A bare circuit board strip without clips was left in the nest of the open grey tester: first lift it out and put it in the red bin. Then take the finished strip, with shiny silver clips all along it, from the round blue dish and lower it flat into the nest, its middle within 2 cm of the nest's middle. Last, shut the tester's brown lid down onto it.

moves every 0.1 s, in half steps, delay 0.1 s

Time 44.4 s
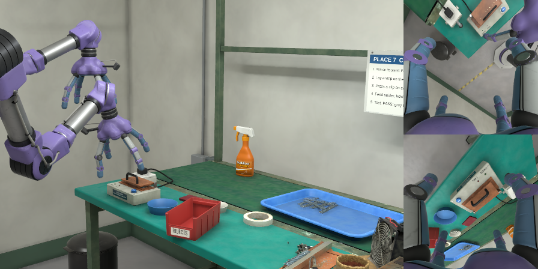C511 R425618718522595521571470564195t500393680i607500679m500609679r389500678 L387569756500600500567500426196t500610679i610500679m500390679r390500679

R502500500498502500500t500497499
Rt500500499i501500500r501500500
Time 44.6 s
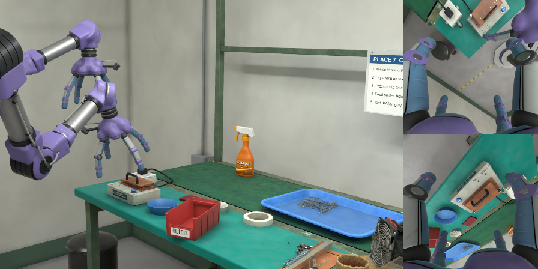C511 R425618718522596520571470564195t500389679i609500679m500610679r389500679 L387569756500600500567500426196t500610679i610500679m500390679r390500679

R500500500t500501500
hold
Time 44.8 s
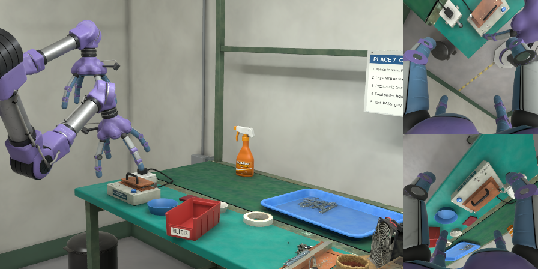C511 R425618718522596520572471563195t500390678i610500679m500610679r390500679 L388569756500600500567500426196t500610679i610500679m500390679r390500679

hold
hold
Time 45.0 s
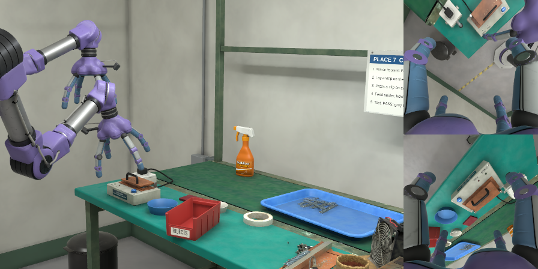C511 R425618718522596520572471563195t500390679i610500679m500610679r390500679 L388569756500600500567500426196t500610679i610500679m500390679r390500679

hold
hold
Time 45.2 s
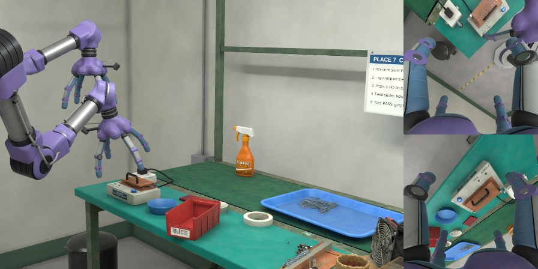C511 R425618718522596520572471563195t500390679i610500679m500610679r390500679 L388569756500600500567500426196t500610679i610500679m500390679r390500679

hold
hold
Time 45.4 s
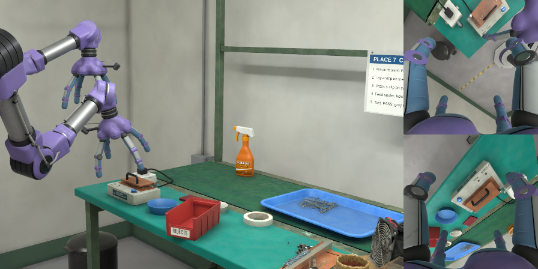C511 R425618718522596520572471563195t500390679i610500679m500610679r390500679 L388569756500600500567500426196t500610679i610500679m500390679r390500679

done
